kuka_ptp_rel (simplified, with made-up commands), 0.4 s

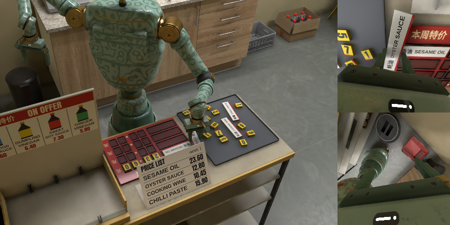R joints 22 125 -21 138 -89 77 -170, 273 -388 1100, 0 0 -100, 0 -100 0, 110. L joints 6 38 8 105 91 -137 83, 368 443 862, 0 1 -100, 47 -88 -1, 39. Torso joints 370. Base. Camera 1574 554 2140, -72 -15 -68, -22 97 3

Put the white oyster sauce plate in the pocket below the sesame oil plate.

L: PTP_REL {A1 0.73, A2 -1.92, A3 -5.87, A4 5.58, A5 0.77, A6 -2.42, A7 -28.32}
L: GRIP(0.0)
